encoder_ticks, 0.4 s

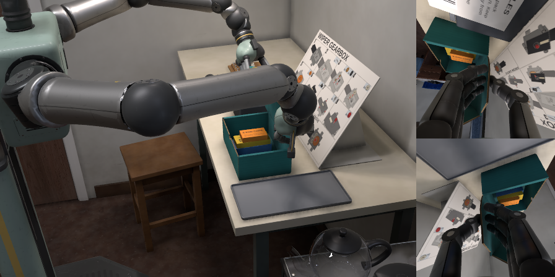R joints 110 56 -116 81 -42 39 -24, 668 -272 959, 26 65 -72, -92 40 3, 1, tips 0 -12 145, 23 6 146, 0 6 146, -23 7 148. L joints 102 25 -109 65 -41 41 -23, 708 31 961, 8 -69 -72, 99 13 -1, 0, tips 0 11 145, 23 -5 146, 0 -6 147, -23 -8 147. Torso joints 645. Base. Camera 199 -1228 1579, 21 83 -51, 96 -28 -6
3294,2680,724,2969,1572,2490,1774,1,0,-12,145,23,6,146,0,6,146,-23,7,148,3207,2333,808,2784,1586,2517,1792,0,0,11,145,23,-5,146,0,-6,147,-23,-8,147,645,0,0,2048

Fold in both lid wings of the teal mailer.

3247,2796,810,3179,1621,2249,2038,0,0,13,131,23,-5,141,0,-6,141,-23,-8,140,3145,2454,932,3026,1601,2229,2038,0,0,-15,130,23,5,141,0,7,140,-23,7,140,645,0,0,2048
